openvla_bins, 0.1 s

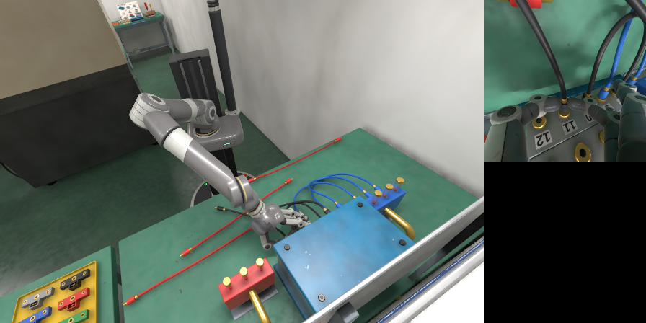R 164 276 780, 64 67 39, 74 -67 -6, 10, tips 0 -19 158, 30 94 176, 0 14 161, -30 94 177. Base. Camera 811, -12 -71 -70

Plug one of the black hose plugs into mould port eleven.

128 129 127 128 126 126 0 128 129 127 128 128 128 128 126 126 128 128 128 128 128 128
